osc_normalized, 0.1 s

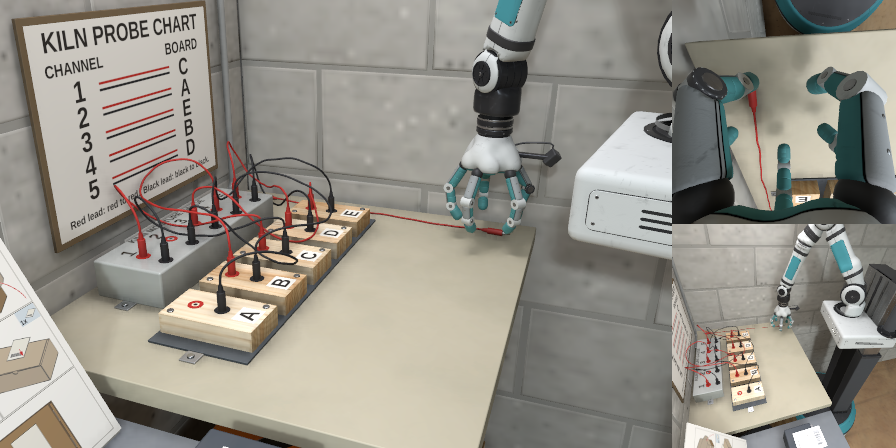R 381 -177 51, -1 0 -100, 72 70 0, 89, tips 0 -54 147, 48 -16 146, 30 42 147, -30 42 147, -65 -21 147. Base. Camera 34 858 468, 50 -78 -38, -84 -54 0

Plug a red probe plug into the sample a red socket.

[0.029, -0.042, 0.017, 0.013, -0.007, 0.127, 0.13, 0.000, 0.020, 0.000, -0.019, 0.006, 0.000, -0.013, -0.023, 0.000, 0.012, -0.023, 0.000, 0.000, 0.000, 0.000, 0.000, 0.000, 0.000]
